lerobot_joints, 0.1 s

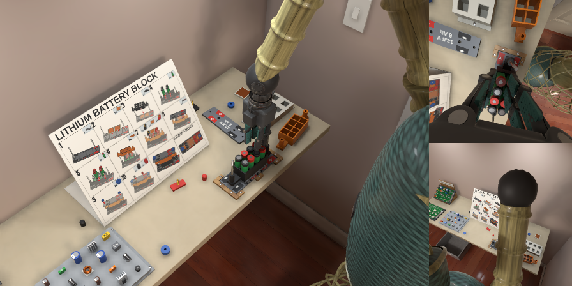R joints 153 0 3 136 -3 -17 115, 517 -200 955, 0 0 -100, -94 34 0, 26. Torso joints 644. Camera 238 683 1964, 28 -60 -75, -91 -42 0
{"j1.pos": 152.5, "j2.pos": -0.3, "j3.pos": 2.8, "j4.pos": 135.7, "j5.pos": -2.9, "j6.pos": -16.7, "j7.pos": 115.5, "grip.pos": 23, "t1.pos": 643.5}

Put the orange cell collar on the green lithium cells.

{"j1.pos": 156.0, "j2.pos": 0.8, "j3.pos": 2.4, "j4.pos": 136.0, "j5.pos": -4.1, "j6.pos": -19.9, "j7.pos": 115.6, "grip.pos": 29, "t1.pos": 643.4}
